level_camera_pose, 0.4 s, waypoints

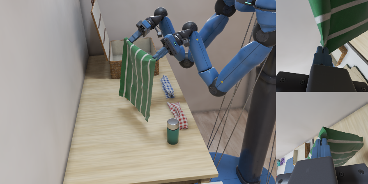R -65 482 1352, -76 47 -45, -7 62 78, 2. L 58 500 1140, -78 43 -45, 52 85 -9, 2. Base. Camera 926, -3 52 86, 100 6 0
R484620588424547455493562578002 L514625535422543455552585491002 B500500500

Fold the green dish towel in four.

R484621588424547455493562578000 L514625535422543454552585491000
